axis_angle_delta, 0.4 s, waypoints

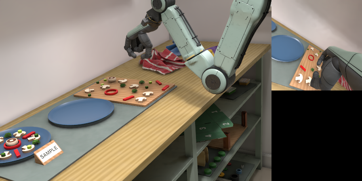R 569 -19 197, 2 0 -100, 98 -18 3, 13, tips 22 33 128, 24 79 131, 8 52 90, -13 48 80. Base. Camera -275 1278 627, 53 -78 -34, -84 -53 -10

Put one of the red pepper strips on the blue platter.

position: 0.4 0.1 -6.2; rotation: 0.00 0.06 -1.00 0.8; gripper: 1.3; thumb: 0.0 0.0 0.1; index: 0.0 0.0 -0.1; middle: 0.0 0.0 0.0; ring: 0.0 0.0 0.0
base: 0.0 0.0 0.0
